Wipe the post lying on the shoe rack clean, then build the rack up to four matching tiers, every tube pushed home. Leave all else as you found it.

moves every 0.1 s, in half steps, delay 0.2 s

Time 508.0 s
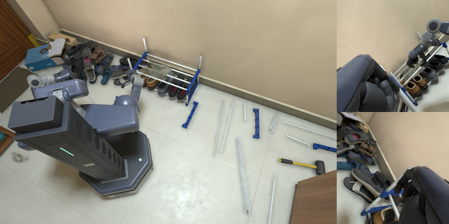C561 R407803489484594530456466583018t517523607i517570608m506543574r490541566l479539560e414803390 L334751447541589520430545444000t521456580i517450625m506456575r490460567l478462560e283783386

L500514497
L500516497i500503499
L500518497i500503499
L500520497
L500522497
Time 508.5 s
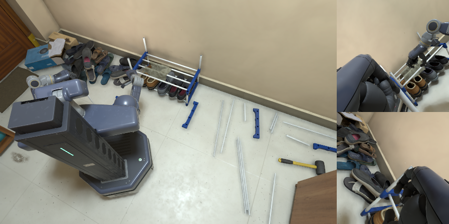C561 R407803489484594530456466583018t517523607i517570608m506543574r490541566l479539560e414803390 L333752446541589521430545444000t521456580i517451625m506456575r490460567l478462560e283784385

L503524498i501506498
L503528498
L502530499i501509497
L502532499
L503534500i502511496
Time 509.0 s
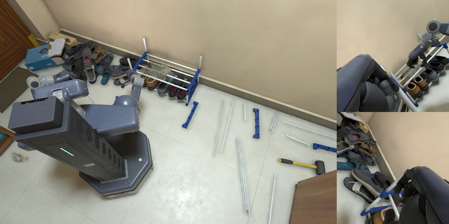C561 R407803489484594530456466583018t517523607i517570608m506543574r490541566l479539560e414803390 L333752445542588522431546445000t521456580i516447626m506456575r490460567l478462560e284785384

L503536500i502513496
Li502514495
hold
L503534498i503515495
Li503520494
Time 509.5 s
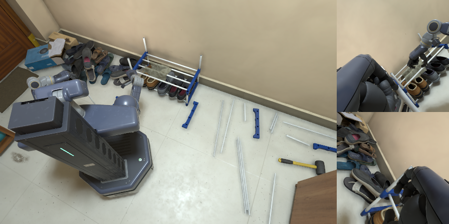C561 R407803489484594530456466583018t517523607i517570608m506543574r490541566l479539560e414803390 L333752446542588523431547445000t521456580i515442627m506456575r490460567l478462560e284786384

Li504523493
Li504526492
Li505527491
L499522496i505528490
L493510488i505529489
L492504486i505528489
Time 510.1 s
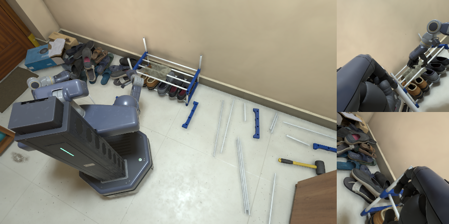C561 R407803489484594530456466583018t517523607i517570608m506543574r490541566l479539560e414803390 L333752445543588523431548445000t521456580i515440627m506456575r490460567l478462560e285786383

L497504492i505523489
L502508499i503517491
Li503512493
L500512500i502508495
L499516498
